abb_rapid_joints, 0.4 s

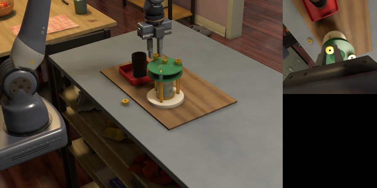R joints 10 31 75 -1 74 -92, 527 -85 176, -1 -1 -100, 99 -14 -1, 23. Torso joints 528. Base. Camera -214 -1224 842, 44 73 -52, 85 -53 -4
MoveAbsJ [10.1,30.8,75.3,-0.6,74.2,-91.8], vmax, fine, tool0;
g_MoveTo 23.2;
Set_torso [528.0];
Set_base [0.0,0.0,0.0];

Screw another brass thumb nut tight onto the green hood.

MoveAbsJ [10.3,31.2,76.5,-0.2,72.4,-92.1], vmax, fine, tool0;
g_MoveTo 0.2;
Set_base [-0.1,0.0,0.0];
